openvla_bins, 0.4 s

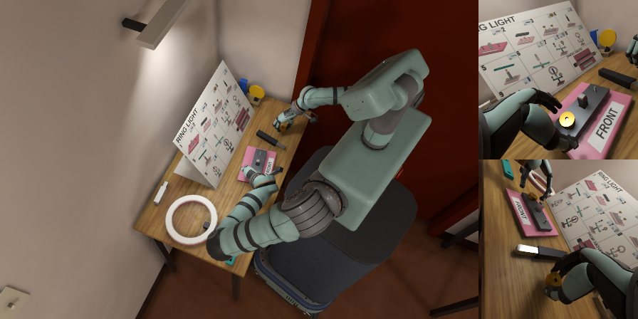R 188 -134 1599, -1 49 87, -99 14 -9, 20, tips 13 23 104, 20 56 105, 5 56 105. L 61 58 1476, 24 14 96, 82 50 -28, 54, tips 13 -6 105, 20 -73 105, 5 -73 106. Base. Camera 1364, 1 -49 -87

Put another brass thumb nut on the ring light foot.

93 152 81 129 117 110 18 128 128 128 128 128 128 128 128 128 128 129 129 128 128 128 242 128 131 128 128 125 128 128 125 128 128 128 128
